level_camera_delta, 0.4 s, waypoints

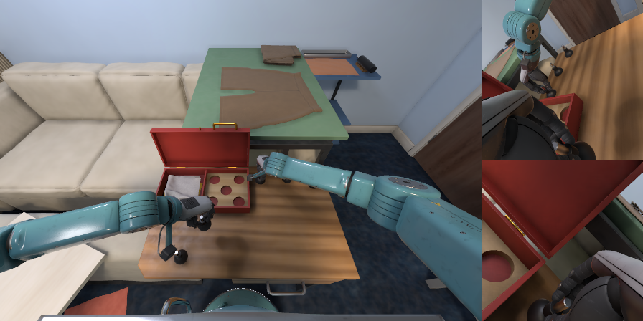R 85 611 434, 0 100 0, -10 0 99, 15, tips 15 31 125, 21 63 125, 4 60 125. L -113 528 207, 0 100 0, -73 0 -68, 12, tips 15 -31 124, 21 -57 125, 4 -59 125. Base. Head 0 50. Camera 1351, 0 77 64, 100 0 0

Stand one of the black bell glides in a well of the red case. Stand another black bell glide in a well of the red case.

R500500500500500500485t500506498i500496499m500497499 L500500500500500500488t500493498i500504498m500503498
